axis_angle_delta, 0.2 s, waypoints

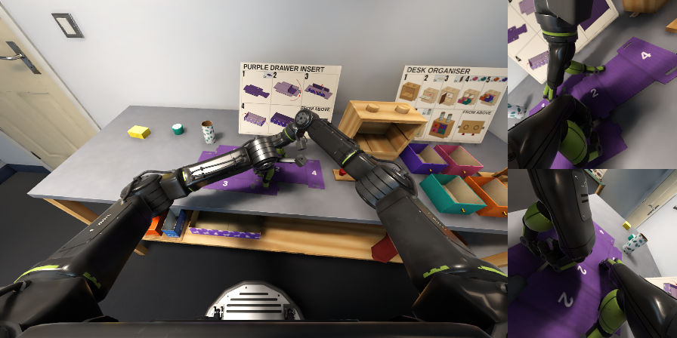R 592 -68 -4, -1 2 -100, 13 99 2, 96, tips 15 -37 105, 21 130 107, 5 132 107, -13 131 104, -30 123 86. L 480 -47 3, -16 2 -99, -98 12 16, 0, tips 17 -30 106, 19 -31 83, 6 -43 74, -10 -40 67, -21 -39 60. Base. Head 0 48. Camera 101 -1 499, 67 0 -74, 0 -100 0

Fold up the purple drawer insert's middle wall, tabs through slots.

right position: -0.2 -0.1 -1.7; rotation: -0.68 0.73 0.00 0.7; thumb: 0.0 0.0 0.1; index: 0.0 0.0 0.0; middle: -0.1 -0.1 0.1; ring: 0.0 -0.1 0.0; little: -0.1 0.2 -0.2
left position: 0.2 0.1 -1.0; thumb: 0.0 0.0 0.0; index: 0.0 0.0 0.0; middle: 0.0 0.0 0.0; ring: 0.0 0.1 0.0; little: 0.0 0.0 0.0
base: 0.0 0.0 0.0
